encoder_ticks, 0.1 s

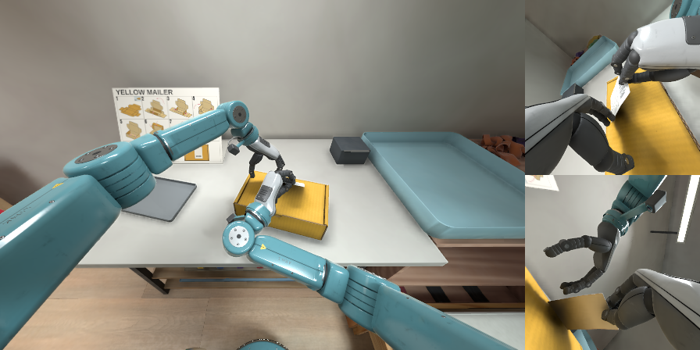R joints 39 -1 -68 92 -72 -108 56, 500 -78 1066, 59 -66 -46, 51 -13 85, 0, tips 15 39 124, 22 50 126, 4 51 125. L joints 87 6 -79 50 98 -69 -41, 574 -8 1035, -1 9 -100, -16 98 10, 66, tips 16 -6 124, 21 -88 125, 4 -87 125. Torso joints 366. Base. Head 0 42. Camera 133 0 1429, 74 0 -67, 0 -100 0
2489,2032,1276,3097,1226,824,2681,0,15,39,124,22,50,126,4,51,125,3040,2121,1153,2620,3158,1268,1578,66,16,-6,124,21,-88,125,4,-87,125,366,0,0,2048,2047,2526

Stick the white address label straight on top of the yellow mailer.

2470,2029,1263,3096,1211,813,2692,0,17,49,121,20,43,123,4,47,124,3040,2091,1149,2605,3147,1273,1594,66,16,-6,124,21,-88,125,4,-87,125,366,0,0,2048,2049,2527
